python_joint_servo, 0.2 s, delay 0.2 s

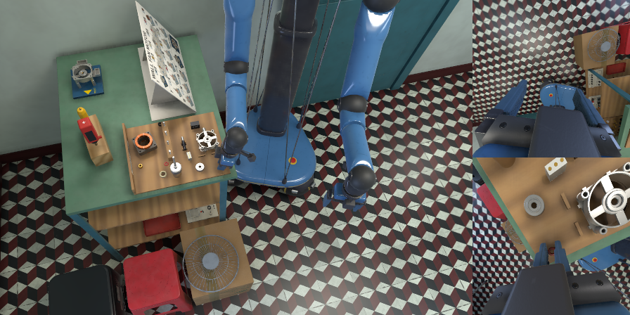R joints -9 3 94 -13 -98 92, 455 -209 23, 2 -23 -97, -100 -9 0, 16. L joints 2 28 81 0 -109 -2, 594 231 142, 0 0 -100, 0 -100 0, 94. Torso joints 754. Base. Camera 1103 -108 1356, -46 -3 -89, -15 99 4
right.servo_j([-0.153, 0.049, 1.648, -0.232, -1.708, 1.598])
right.gripper.move(0.016)
left.servo_j([0.030, 0.488, 1.421, 0.000, -1.909, -0.030])
left.gripper.move(0.094)
torso.move(0.754)
base.move(0.000, 0.000, 0.000)

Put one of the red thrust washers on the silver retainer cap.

right.servo_j([-0.153, 0.050, 1.668, -0.233, -1.729, 1.593])
right.gripper.move(0.011)
